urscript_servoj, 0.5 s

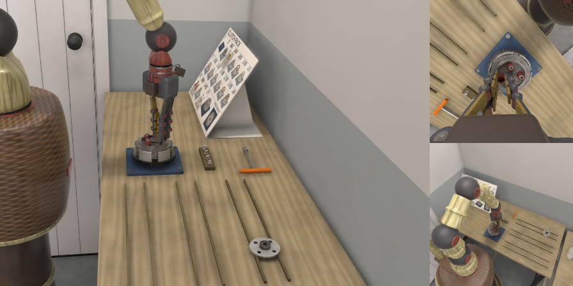R joints -7 -2 52 102 1 28 135, 450 50 923, 0 0 -100, -78 63 0, 15. Torso joints 279. Base. Camera 469 -1273 1544, 10 89 -44, 100 -8 6
servoj([-0.1137, -0.0434, 0.9064, 1.7864, 0.0121, 0.4889, 2.3550])
rq_move(227)
set_torso([0.279])
set_base([0.000, 0.000, 0.0000])

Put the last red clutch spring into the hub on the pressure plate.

servoj([-0.1137, -0.0263, 0.9176, 1.7785, 0.0130, 0.4684, 2.3539])
rq_move(233)
set_base([0.000, 0.000, -0.0001])
